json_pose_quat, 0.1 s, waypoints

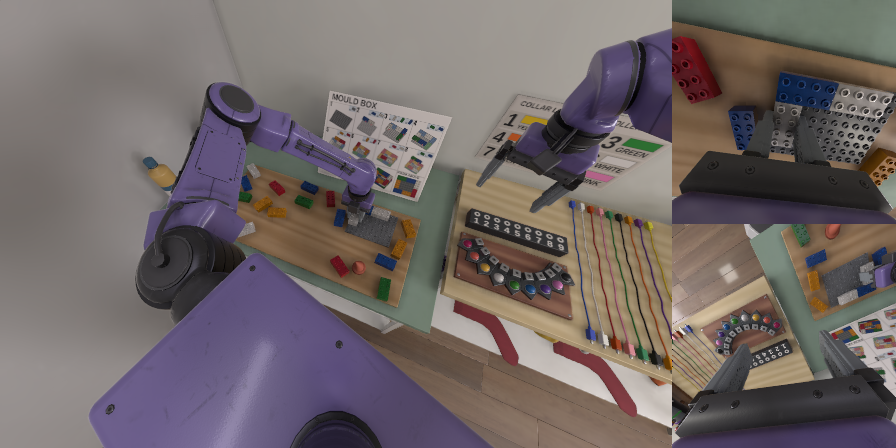R 537 -56 355, 0 0 -100, 0 100 0, 94. L 486 252 37, 0 1 -100, 25 -97 -1, 31. Base. Head 38 59. Camera 103 42 702, 40 31 -86, 61 -79 0
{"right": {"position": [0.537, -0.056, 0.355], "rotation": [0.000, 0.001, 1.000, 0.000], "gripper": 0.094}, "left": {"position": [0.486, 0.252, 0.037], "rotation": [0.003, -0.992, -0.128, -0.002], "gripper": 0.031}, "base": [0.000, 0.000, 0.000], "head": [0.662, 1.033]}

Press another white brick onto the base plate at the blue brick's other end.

{"right": {"position": [0.538, -0.057, 0.355]}, "left": {"position": [0.487, 0.252, 0.036], "rotation": [-0.002, -0.991, -0.133, 0.000], "gripper": 0.000}, "base": [0.000, 0.000, 0.001], "head": [0.656, 1.033]}
